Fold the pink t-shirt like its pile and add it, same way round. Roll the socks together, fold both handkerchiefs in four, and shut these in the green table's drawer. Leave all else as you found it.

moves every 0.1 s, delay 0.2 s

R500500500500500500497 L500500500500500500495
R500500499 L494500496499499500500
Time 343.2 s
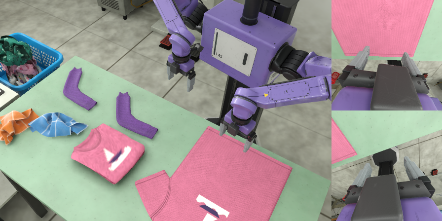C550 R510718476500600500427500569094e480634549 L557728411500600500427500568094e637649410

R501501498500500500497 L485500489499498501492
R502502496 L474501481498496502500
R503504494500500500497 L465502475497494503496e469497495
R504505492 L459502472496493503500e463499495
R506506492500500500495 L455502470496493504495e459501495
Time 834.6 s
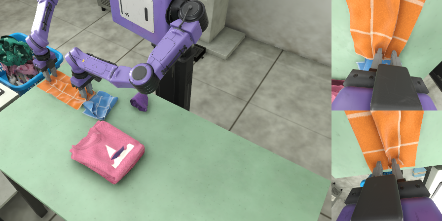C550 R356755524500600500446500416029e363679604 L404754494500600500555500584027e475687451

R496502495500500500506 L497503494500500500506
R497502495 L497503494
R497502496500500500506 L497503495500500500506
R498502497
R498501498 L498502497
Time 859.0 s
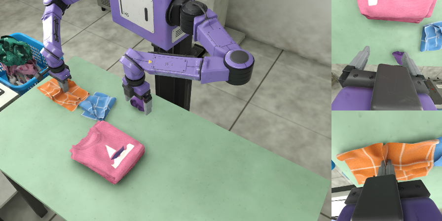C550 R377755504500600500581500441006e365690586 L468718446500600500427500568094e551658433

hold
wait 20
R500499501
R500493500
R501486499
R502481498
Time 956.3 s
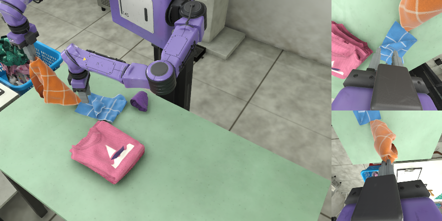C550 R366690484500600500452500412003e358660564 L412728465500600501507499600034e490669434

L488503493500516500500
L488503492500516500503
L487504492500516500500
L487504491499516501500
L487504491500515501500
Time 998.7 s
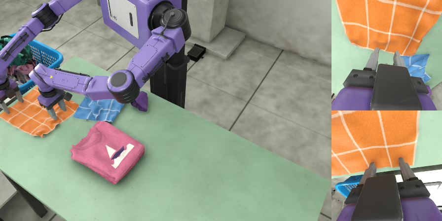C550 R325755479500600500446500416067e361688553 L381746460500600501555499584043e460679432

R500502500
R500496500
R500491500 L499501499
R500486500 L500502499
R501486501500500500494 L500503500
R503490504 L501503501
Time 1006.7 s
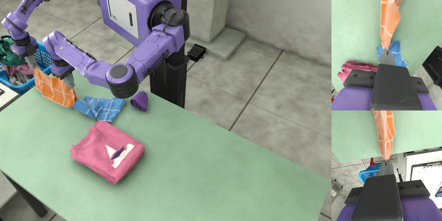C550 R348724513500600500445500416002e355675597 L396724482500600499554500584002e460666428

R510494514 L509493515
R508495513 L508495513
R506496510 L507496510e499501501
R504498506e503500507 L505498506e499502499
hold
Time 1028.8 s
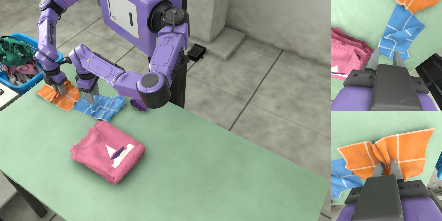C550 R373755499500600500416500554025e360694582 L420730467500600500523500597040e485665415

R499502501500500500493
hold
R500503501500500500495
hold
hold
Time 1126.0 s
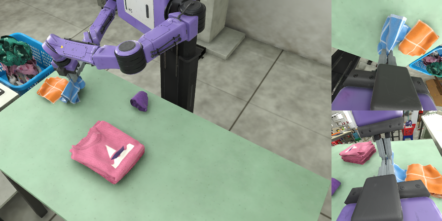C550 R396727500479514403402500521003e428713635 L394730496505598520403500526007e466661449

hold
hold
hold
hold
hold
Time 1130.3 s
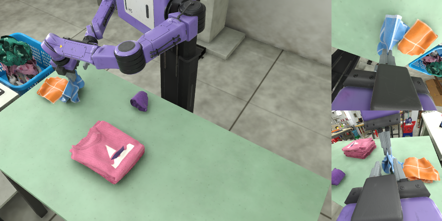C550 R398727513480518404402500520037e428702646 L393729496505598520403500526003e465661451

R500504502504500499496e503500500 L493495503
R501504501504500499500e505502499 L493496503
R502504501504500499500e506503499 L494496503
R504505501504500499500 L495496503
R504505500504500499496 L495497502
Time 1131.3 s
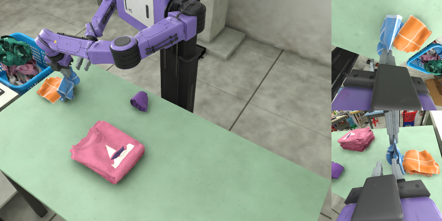C550 R399731514481531407402500519029e432703645 L388726499505598520403500526003e461660455

R501501500501500499497
hold
R500500500500500500500
hold
hold
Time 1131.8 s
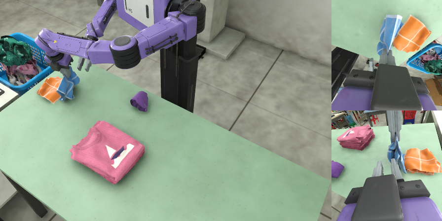C550 R400732514482533407402500519026e433704645 L388726499505598520403500526003e461660455

hold
R500500496
R499500493
R498500489
R497500488
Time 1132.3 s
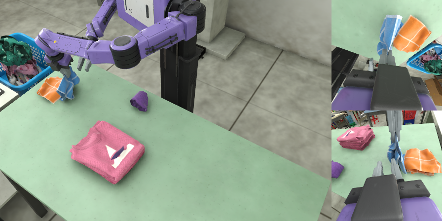C550 R400732512482532407402500519026e433705644 L388726499505598520403500526003e461660455

R496501487
R496501486
R496501485
R497501485
R497501486e492509487
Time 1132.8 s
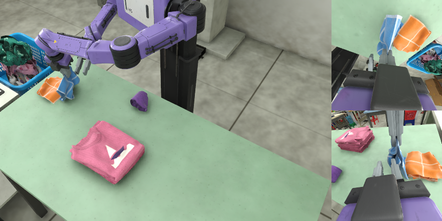C550 R398732506481532407402500520026e432711638 L388726499505598520403500526003e461660455

R497501487e489507489
R498501488e488505491
R498501490e491505492
R499502492e493504493
R499503493
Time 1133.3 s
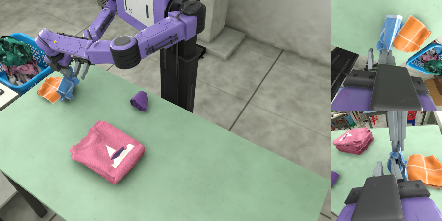C550 R397733500482532407402500519026e428714633 L388726499505598520403500526003e461660455

R499504493501499500500
R499504494
R499505495502498500500
R499506495
R500506496502498499500
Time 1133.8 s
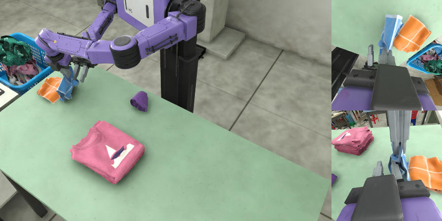C550 R397735498483533407402500518026e426716630 L388726499505598520403500526003e461660455

R500505496
R500505497
R500504498501499500500
R500502499
R500501500
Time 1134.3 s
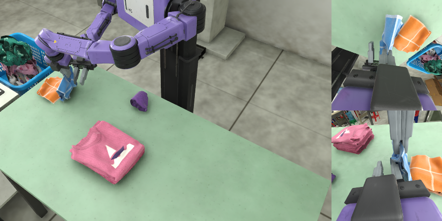C550 R396737496485535408401500517026e423716629 L388726499505598520403500526003e461660455

hold
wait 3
R502499506
R503499512501499500500
R505498518
R506497521502499500500
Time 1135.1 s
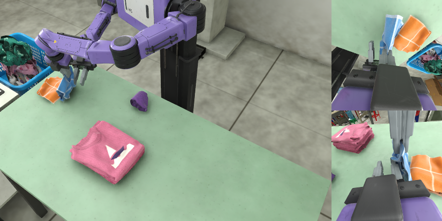C550 R397737497485536408401500516026e423715631 L388726499505598520403500526003e461660455

R507497523502499500500
R507497523502499500500
R506498521502499499500
R505498518502498500500
R504499513502498500500 L501500499
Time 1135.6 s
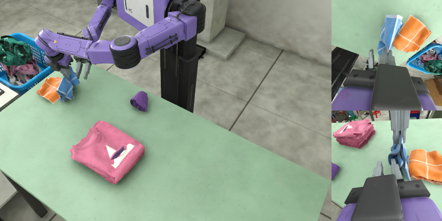C550 R400736507487538409401500514026e423707640 L388726499505598520403500526003e461660455

R503500509502498500500 L502500498500501500500
R502501505502498499500 L504501497500502500500
R501501504503498499500 L506501496500503500500
R501502503504498500500 L507502495500503500500
R501502503504498500500 L508502494500503500500
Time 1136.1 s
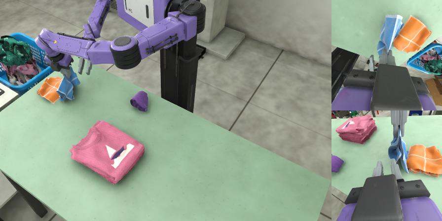C550 R401736512490542410401500511026e420702644 L389726498506598520404500527003e462660454

R501503502504498500500 L509503493500503500500e507503492
R501503502503498500500 L509503493500504500500e508506492
R501503502503498500500 L509503494500504500500e507506493
R501503502503498500500 L508502494500504500500e507501493
R500502501503498500500 L508502495500503500500e506501494
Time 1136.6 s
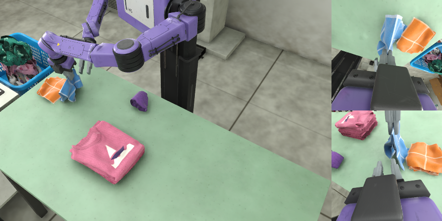C550 R401737513493547412400500508026e416700644 L392727495506598520405500532003e465661450

R500502500 L507502495500502499500e505499495
R500501500502499500500 Le502501498
L502501498500501500500
hold
hold
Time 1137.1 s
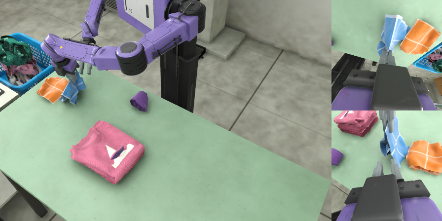C550 R402738513495550414400500506026e414700644 L395728493508598519407500536003e467662448

hold
hold
hold
hold
R501502498500499500500
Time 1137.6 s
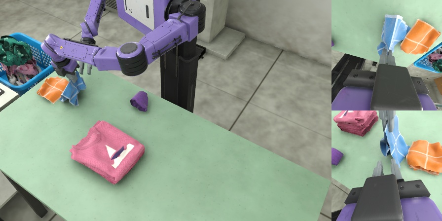C550 R402738513495550414400500506026e414700644 L395728493507598519407500536003e467662448

R501505496500498500500
R501507494500497500500
R501508493500497500500
R502508492500497500500
R502508491
R502506491500498500500e501509491
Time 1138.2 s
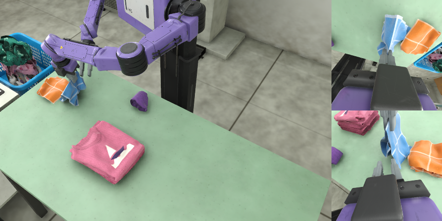C550 R402741511498550413400500502026e411701641 L395728493507598519407500536003e467662448

R502505491e505511491
R501504490e506512490
R501504489
R501504488
R501503488
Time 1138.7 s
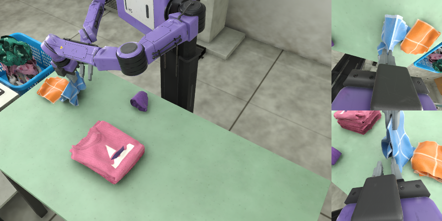C550 R403743507500550413400500500026e412706637 L395728493507598519407500536003e467662448

R500502490
R500501492
R499500494
R499499496
R498496497
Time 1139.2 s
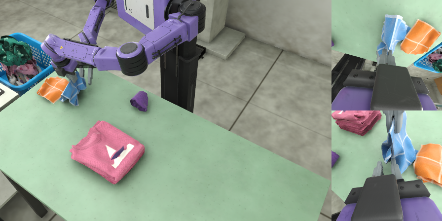C550 R403744502500550413400500500026e413710632 L395728493507598519407500536003e467662448

R498494498
R498492498
R498492498
R498492499
R498493499
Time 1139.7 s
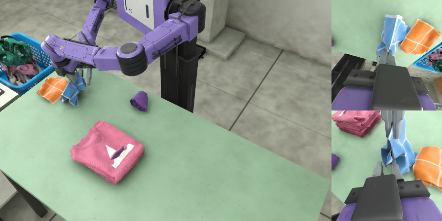C550 R402742501500550413400500500026e412710632 L395728493507598519407500536003e467662448

R499495500
hold
hold
hold
R500502500
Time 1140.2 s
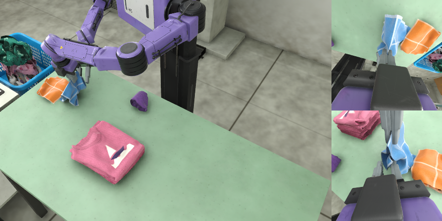C550 R401740501500550413400500500026e412710631 L395728493507598519407500536003e467662448

R500503500
R500505500
R501505500
hold
hold
R500500500
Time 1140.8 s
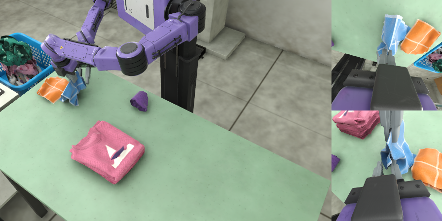C550 R401742501500550413400500500026e412710631 L395728493507598519407500536003e467662448

R500500500500500500496
hold
R500501500500500500496
R499501500
hold
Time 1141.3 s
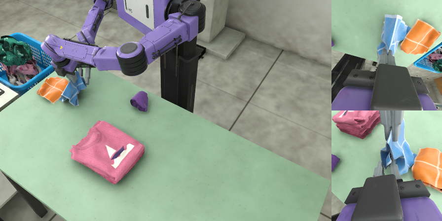C550 R401742501500550413400500500018e412710631 L395728493507598519407500536003e467662448

hold
R500500500500500500495
R499499500
R499499500500500500497
R498500500
R498500500500500500497
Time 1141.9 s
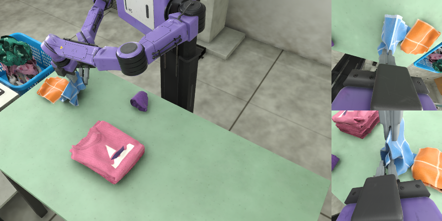C550 R401742501500550413400500500009e412710631 L395728493507598519407500536003e467662448

hold
hold
R499500500
hold
R499500500500500500490
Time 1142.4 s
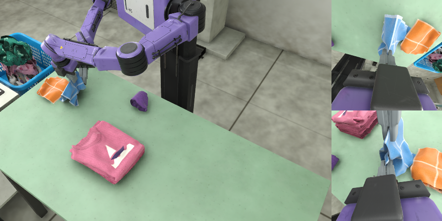C550 R400742501500550413400500500006e411710631 L395728493507598519407500536003e467662448

hold
hold
hold
hold
hold
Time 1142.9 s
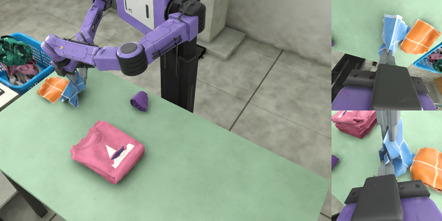C550 R400742501500550413400500500004e411710631 L395728493507598519407500536003e467662448

hold
hold
hold
hold
hold
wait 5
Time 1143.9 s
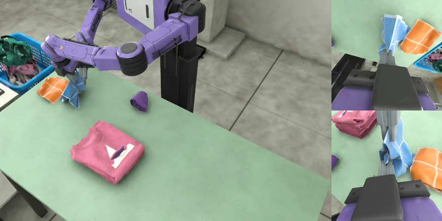C550 R400742501500550413400500500004e411710631 L395728493507598519407500536003e467662448

hold
hold
hold
hold
hold
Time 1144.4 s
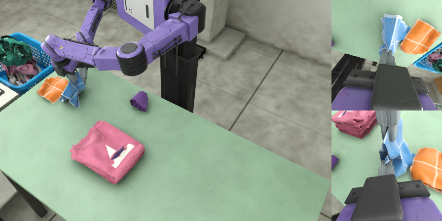C550 R400742501500550413400500500004e411710631 L395728493507598519407500536003e467662448

hold
hold
hold
hold
hold
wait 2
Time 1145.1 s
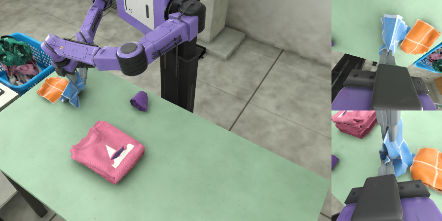C550 R400742501500550413400500500004e411710631 L395728493507598519407500536003e467662448

hold
hold
hold
hold
hold
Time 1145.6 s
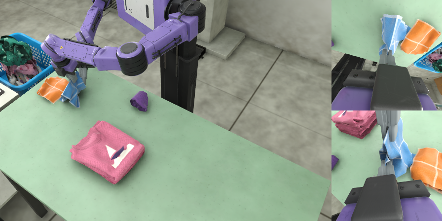C550 R400742501500550413400500500004e411710631 L395728493507598519407500536003e467662448

hold
hold
hold
hold
hold
hold
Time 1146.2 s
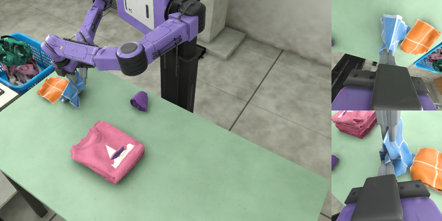C550 R400742501500550413400500500004e411710631 L395728493507598519407500536003e467662448

hold
hold
hold
hold
hold
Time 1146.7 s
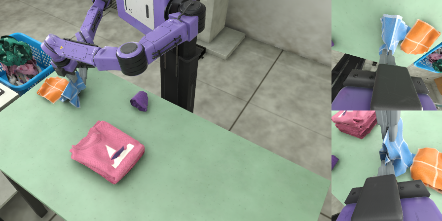C550 R400742501500550413400500500004e411710631 L395728493507598519407500536003e467662448

hold
hold
hold
R501501500 L499499500
L498499501
